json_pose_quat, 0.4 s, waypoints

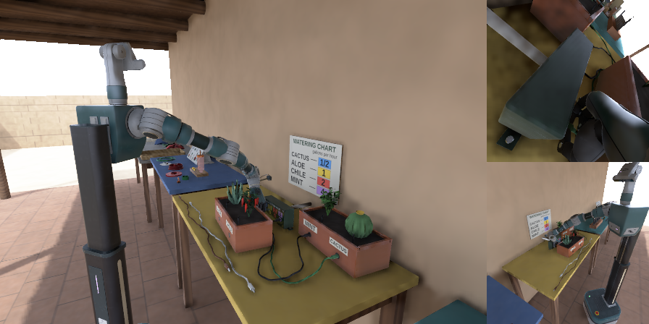R 506 -453 25, 2 13 -99, -72 -68 -10, 1, tips 19 35 106, 19 57 106, 7 45 62, -10 43 56, -22 42 51. Base. Camera -773 -872 626, 91 36 -23, 37 -93 -1
{"arm": {"position": [0.506, -0.453, 0.025], "rotation": [0.062, -0.917, 0.393, 0.015], "gripper": 0.001, "thumb": [0.019, 0.035, 0.106], "index": [0.019, 0.057, 0.106], "middle": [0.007, 0.045, 0.062], "ring": [-0.010, 0.043, 0.056], "little": [-0.022, 0.042, 0.051]}, "base": [0.000, 0.000, 0.000]}

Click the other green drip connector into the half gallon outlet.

{"arm": {"position": [0.509, -0.456, 0.025], "gripper": 0.000, "thumb": [0.021, 0.049, 0.099], "index": [0.022, 0.044, 0.098], "ring": [-0.010, 0.043, 0.055], "little": [-0.021, 0.042, 0.051]}}
